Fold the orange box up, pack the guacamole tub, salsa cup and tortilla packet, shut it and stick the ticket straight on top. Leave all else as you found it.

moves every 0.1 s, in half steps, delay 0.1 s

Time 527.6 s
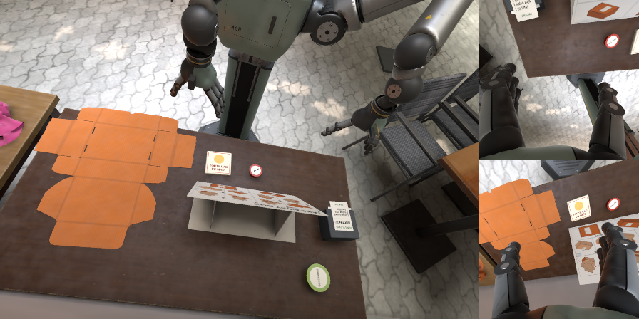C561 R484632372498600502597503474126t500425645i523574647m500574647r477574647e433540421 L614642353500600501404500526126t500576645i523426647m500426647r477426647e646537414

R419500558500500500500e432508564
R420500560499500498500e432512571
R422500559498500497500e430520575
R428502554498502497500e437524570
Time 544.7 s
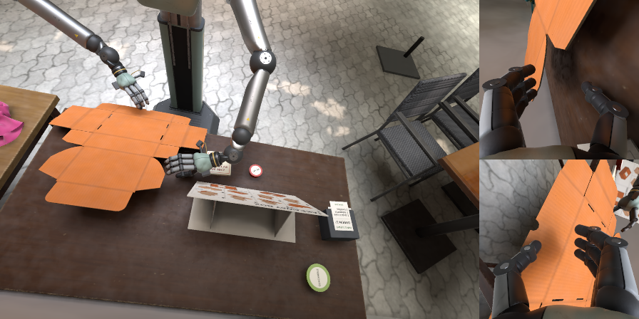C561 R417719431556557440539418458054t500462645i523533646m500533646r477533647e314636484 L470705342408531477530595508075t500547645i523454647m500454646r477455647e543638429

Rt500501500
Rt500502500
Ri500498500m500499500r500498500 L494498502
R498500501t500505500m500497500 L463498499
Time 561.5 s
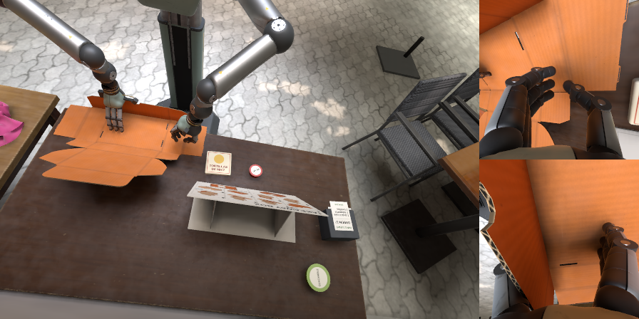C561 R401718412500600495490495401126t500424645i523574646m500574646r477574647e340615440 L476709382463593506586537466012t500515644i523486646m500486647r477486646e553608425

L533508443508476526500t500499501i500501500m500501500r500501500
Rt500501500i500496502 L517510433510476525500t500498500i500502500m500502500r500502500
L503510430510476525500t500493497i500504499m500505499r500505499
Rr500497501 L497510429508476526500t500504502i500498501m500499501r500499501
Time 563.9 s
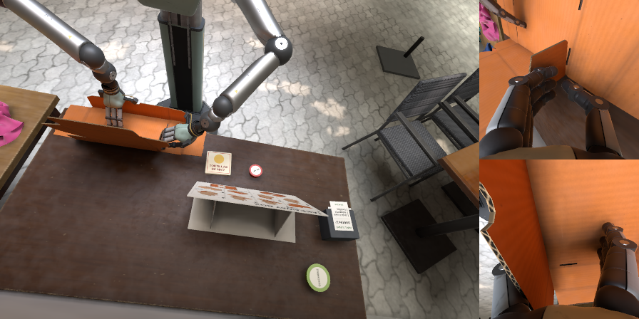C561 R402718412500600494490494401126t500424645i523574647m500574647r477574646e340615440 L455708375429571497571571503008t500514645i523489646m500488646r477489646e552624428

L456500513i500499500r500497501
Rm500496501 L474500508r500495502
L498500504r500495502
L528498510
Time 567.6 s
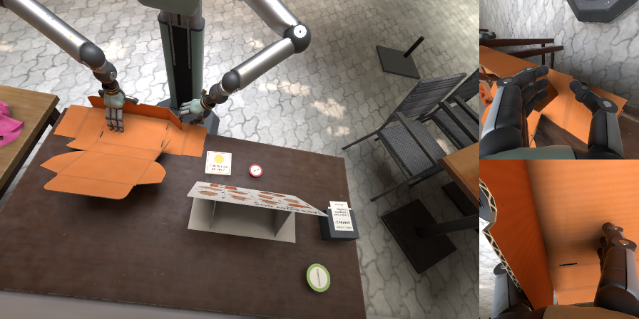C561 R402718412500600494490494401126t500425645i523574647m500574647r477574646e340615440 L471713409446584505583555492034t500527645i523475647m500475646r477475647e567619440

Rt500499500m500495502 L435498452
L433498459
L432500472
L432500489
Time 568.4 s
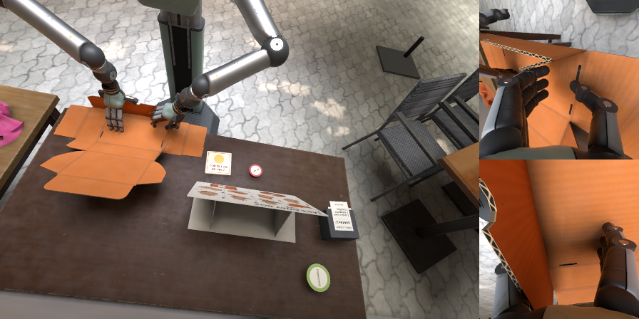C561 R402718412500600494490494401126t500424645i523574647m500574647r477574646e340615440 L447713403446584505584554492034t500527645i523476646m500475646r477475647e549624426

L492500513i500498501
Rt500500499
Rr500497502 L515500497i500499500
Rt500500499i500496501 L541500489
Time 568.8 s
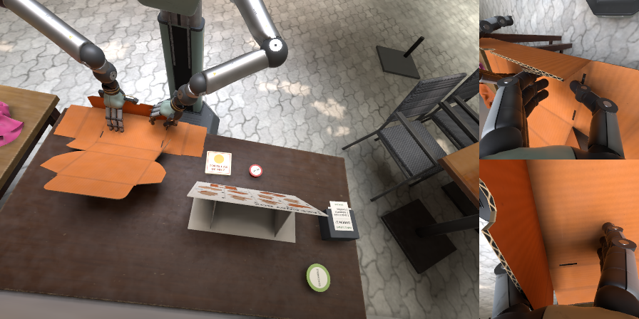C561 R402718412500600494490494401126t500425645i523574647m500574647r477574646e340615440 L447713405446584505584554492034t500527645i523474647m500475646r477475647e550624427

L565500485
Rm500494501 L580500489i500500499
L590500489
Rt500500501i500496502 L590500486i500501500
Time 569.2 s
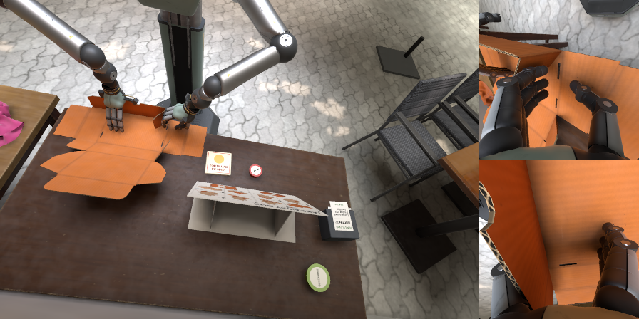C561 R402718412499600494490494401126t500424644i523574646m500574646r477574647e341615440 L463713402446584505583555492034t500527645i523474646m500475646r477475647e561621434

Rm500495502r500496501 L576496491500498500500e542478532
Rt500501501 L559486505499496503500
L546478517499494503500
L545480520499492503500
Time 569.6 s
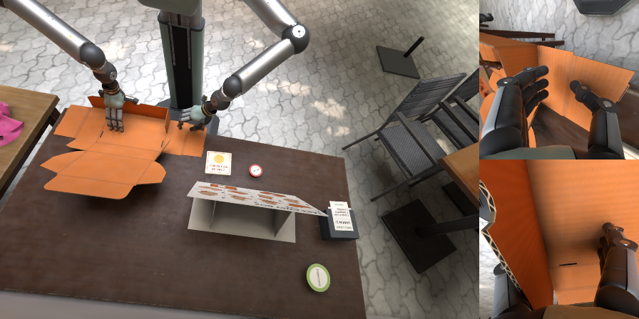C561 R402718412499600494490494401126t500424645i523574646m500574646r477574646e340615440 L478710403444583503583556494034t500527645i523475647m500475646r477475647e570616442

Rm500495503 L549488518501492504500
L551496514501492504500
Ri500495502 L551502511501494504500
L552506508499494503500
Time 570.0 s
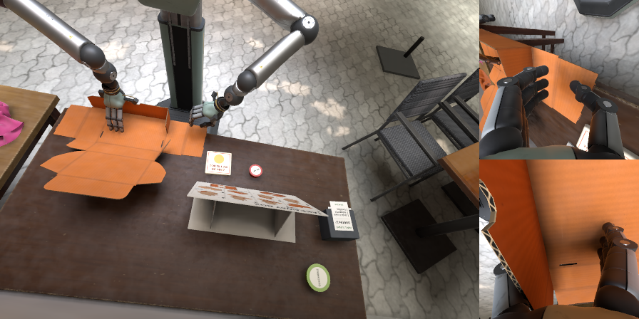C561 R402718412499600494490494401126t500424645i523574646m500574647r477574646e340615440 L489708406441581500581559499034t500527645i523475647m500475646r477475647e578614452

L549514508501492502500
L542522505501492504500
Rr500496502 L529534500501492504500
L511546495499492503500
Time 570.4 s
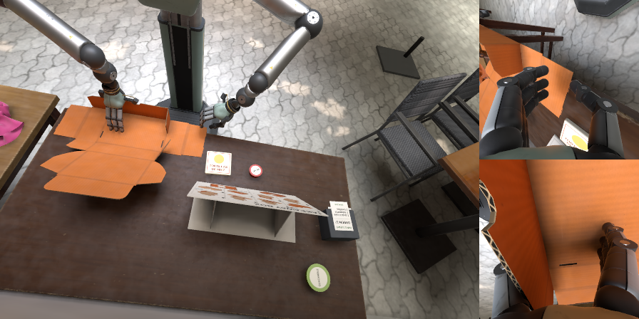C561 R402718412499600494490494401126t500424645i523574646m500574647r477574646e340615440 L498713407439579496579561504034t500527645i523475647m500475646r477475647e581614458

Rm500494502 L489544495499494503500
R498522504 L470530499
L460514501e485512479
L455500505e486502476
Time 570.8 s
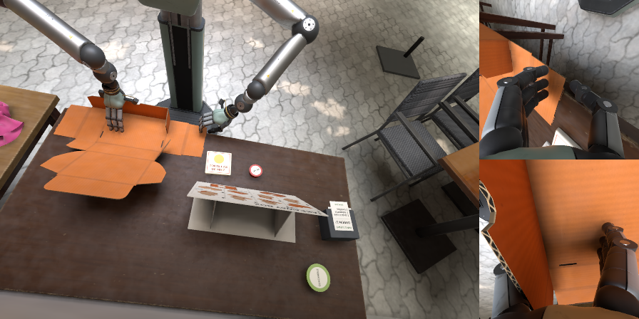C561 R402718412499600494490494401126t500424645i523574647m500574647r477574647e340615440 L493720407438579495578562506034t500527645i523475647m500475646r477475647e579618455

L466484504501500497500e493498486
L484466501501500494500
L493446500500500490500
Rm500495502 L486424500501500487500
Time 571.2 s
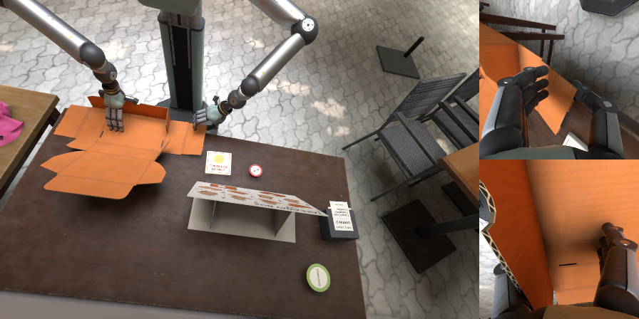C561 R402718412499600494490494401126t500424645i523574647m500574647r477574647e340615440 L489713407442581495581558506034t500527645i523475647m500475646r477475647e579615454

L470412502501500484500
L456408503502500482500
L440412505504500481500
Ri500496502 L424416506504500481500t500499499e446470421
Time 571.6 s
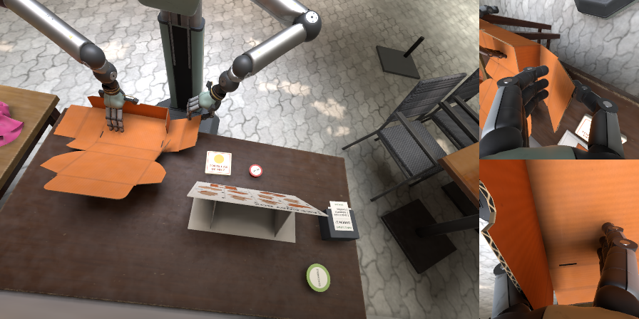C561 R402718412499600494490494401126t500424645i523574647m500574647r477574647e340615440 L481694408452588496587548507035t500528645i523475647m500475646r477475647e576610447

L408426508504500481500e424464404
L396440508504502481500
Rr500496501 L392458509504502481500
L392472509502500482500t500498500
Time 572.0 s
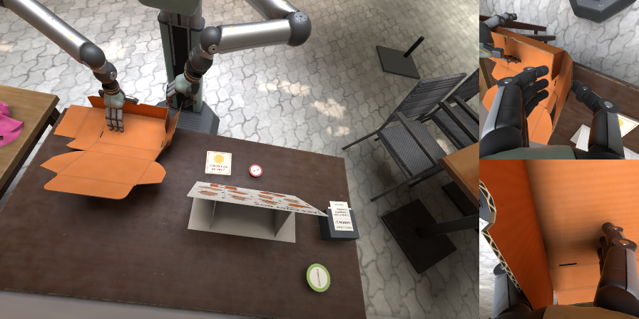C561 R402718412499600494490494401126t500424645i523574647m500574647r477574647e340615440 L460681409466594498594535507035t500528645i523475647m500475646r477475647e555603426

L450490505500504493500
L548506499498512508500
L615518491499512523500t500498500
R499520506 L626526486500506532500
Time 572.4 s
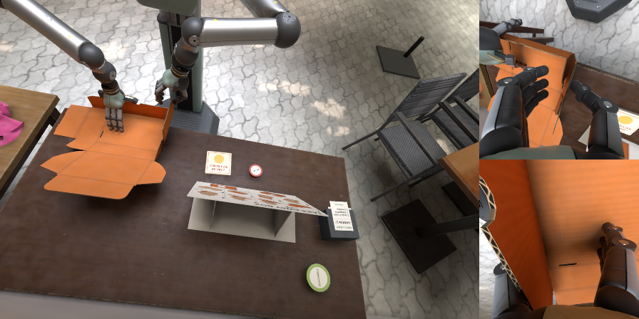C561 R402718412500600493490493401126t500424645i523574647m500574647r477574646e340615440 L464682409462593499593538502034t500527645i523475647m500475646r477475647e561605431

R499520506r500497502 L611528477500502532500e609514619
L598526466500502532500e579504604
L590528455500504532500t500501500e549506575
L588540444499508530500e522512536
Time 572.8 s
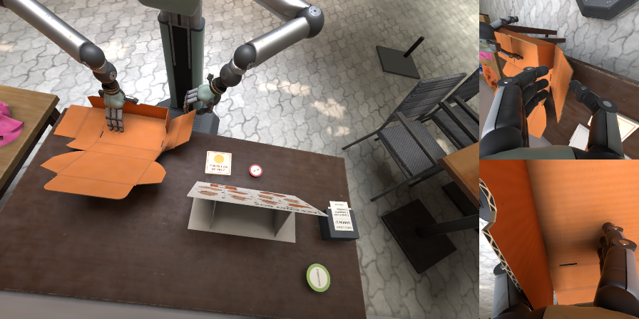C561 R402718412500600494490494401126t500424645i523574647m500574647r477575647e340615440 L486687402441581501581559500033t500526645i523475647m500475646r477475647e579607453

R498522504r500496501 L570536450498508521500
L532518476500504510500
hold
L496500501
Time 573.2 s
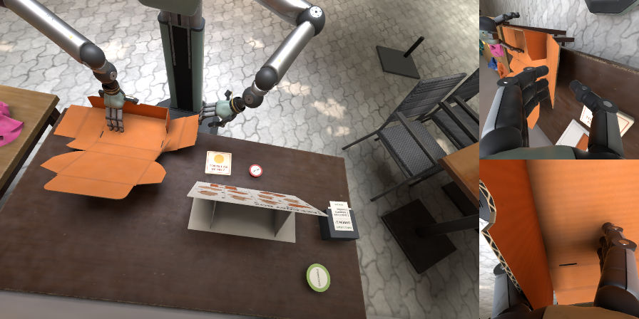C561 R402718412500600494490494401126t500424645i523574647m500574647r477574646e340615440 L496692396433574503574567497034t500527645i523475647m500475646r477475647e580608454

L497500499499500498500
hold
L500508490499502503500
L503524476501504509500
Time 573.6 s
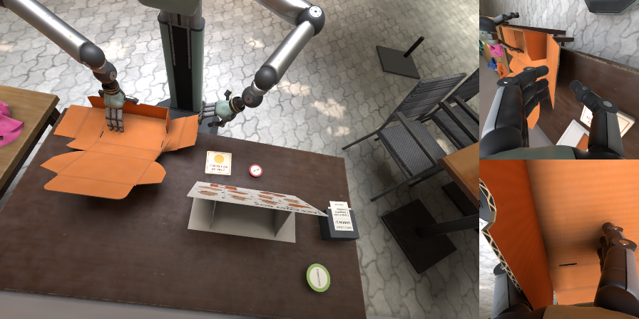C561 R402718412500600494490494401126t500424645i523574647m500574647r477574646e340615440 L496693395432574503573568496034t500527645i523475647m500475646r477475647e580609454

Rr500496502 L506538467502506513500
L506542462501508516500
Ri500495501 L495542465500508517500t500503500i500497500m500497500r500497500
Rm500495501 L476546468495508521500
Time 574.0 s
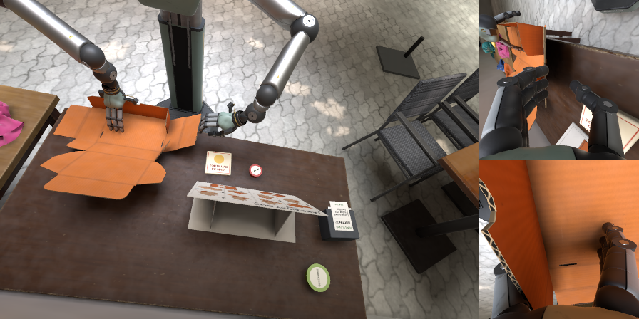C561 R402718412500600494490494401126t500424645i523574647m500574647r477574647e340615440 L497701388424565507565576493035t500527645i523474647m500474646r477475647e574615446

L463538475489508520500t500503500i500497500m500497500r500497500
L461518483484510516500t500504500i500497500m500497500r500496500
Ri500496502 L465500488482512512500t500503500
L466498489482512510500t500505500i500495500m500495500r500495500
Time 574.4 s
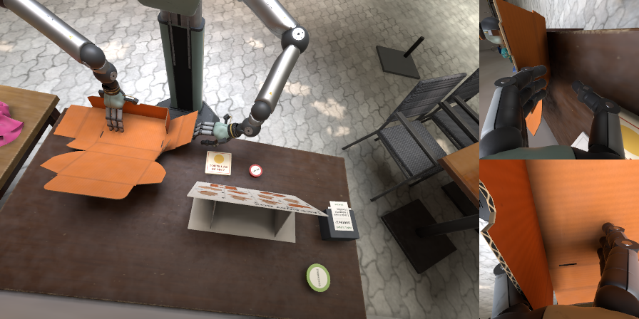C561 R402718412499600494490494401126t500424645i523574646m500574646r477574647e340615440 L489706383417555508553582480043t500531645i523471647m500471646r477471647e568621441

Rm500495502 L467496487482510510500t500502500i500497500m500497500r500498500
Rm500495503 L473494482482510512500t500505500i500495500m500495500r500495500
L476492480483508514500t500502500i500498500m500498500r500497500
L476492480484508516500t500505500i500495500m500495500r500493500
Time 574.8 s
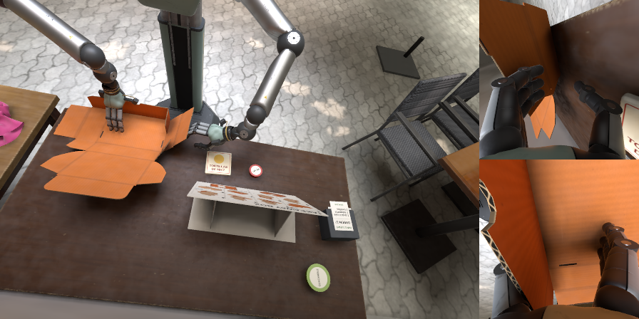C561 R402718412499600494490494401126t500424645i523574646m500574646r477574647e340615440 L483705380413549507543583465051t500535645i523466647m500466646r477467647e564623439

L478492479484508516500t500503500i500498500m500498500r500496500
L477492477484508516500t500505500i500495500m500495500r500493499
Ri500495502 L475492478483508514500t500503500i500498500m500498500r500496499
Ri500495503 L476494480483508514500t500505500i500495500m500495500r500493500
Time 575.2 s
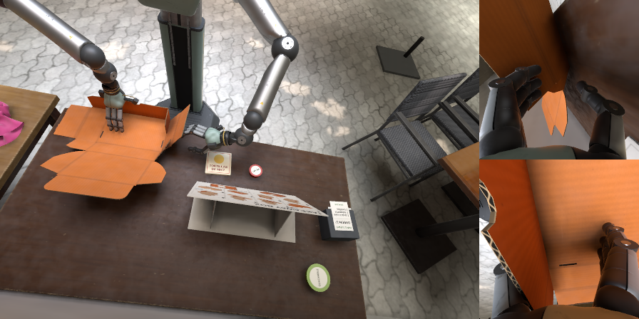C561 R402718412499600494490494401126t500424645i523574646m500574647r477574647e340615440 L478703375408539508531582452059t500539645i523462647m500462646r477461646e560627435

L479496483486506515500t500503500i500498500m500498500r500495500
L479498488492504513500t500505500i500495500m500495500r500493500
L477498491494502512500t500503500i500497500m500497500r500496500
Rt500499500 L475498493494502512500t500505500i500495500m500495500r500493500
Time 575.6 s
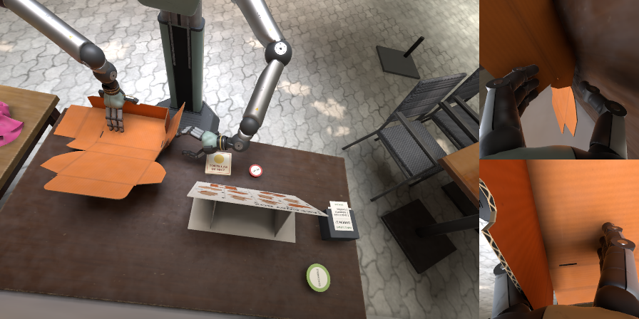C561 R402718412500600493490493401126t500424645i523574647m500574647r477574647e340615440 L473702372405530509520581444067t500543645i523458647m500458646r477456646e555631433

Ri500495502 L477498491494502512500t500503500i500498500m500498500r500496500
Rr500495502 L477498491494502512500t500506500i500495500m500495500r500494500
Rt500501501 L478500493495500511500t500503500i500497500m500497500r500497500
L478500493496500512500t500506500i500494500m500494500r500494500
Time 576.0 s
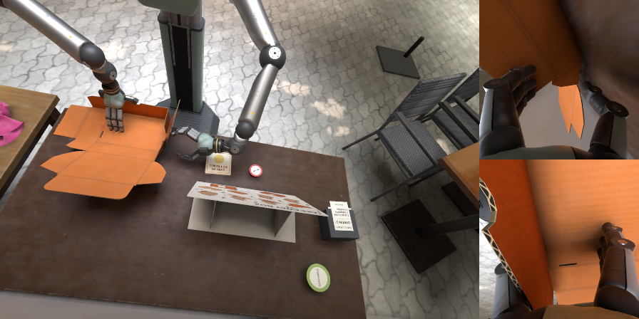C561 R402718412500600493490493401126t500423645i523574647m500574647r477574647e340615440 L469702371403522509512580441076t500547645i523454647m500454647r477451646e550635432

L479498490494502512500t500503500i500497500m500497500r500497500
Rt500502500i500495501 L477500491494502512500t500505500i500495500m500495500r500494500
L477500491494502512500t500503500i500498500m500498500r500497500
L477498494494502512500t500505500i500495500m500495500r500494500
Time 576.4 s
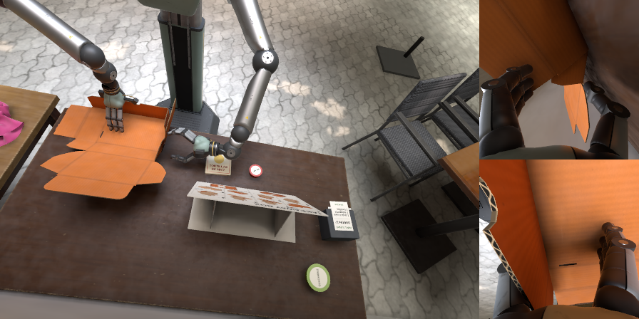C561 R402718412500600493490493401126t500425646i523574646m500574647r477574647e340615440 L464701369401513510504577437085t500552645i523449647m500449647r477446646e544640431

L477498494495502511500t500503500i500498500m500498500r500498500
L478500493495502511500t500505500i500495500m500495500r500495500
L475500493497500509500t500503500i500498500m500498500r500498500
Rt500499500 L473500492502498503500t500505500i500495500m500495500r500495500
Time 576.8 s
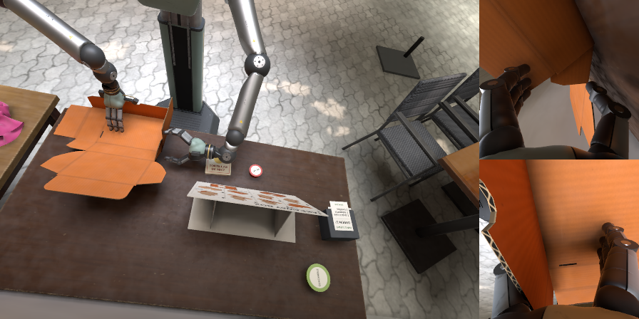C561 R402718412499600494490494401126t500425645i523574646m500574647r477574647e340615440 L460701367401505511497575434093t500556645i523445647m500445647r477442646e537643430

Rt500499499m500495501 L470502492508496497500t500503500i500498499m500498500r500498500
L472502490509494496500t500505500i500495499m500495500r500496500
L473500492509496496500t500503500i500498500m500498500r500501500
L471502493508496494500t500506500i500495500m500495500r500498500
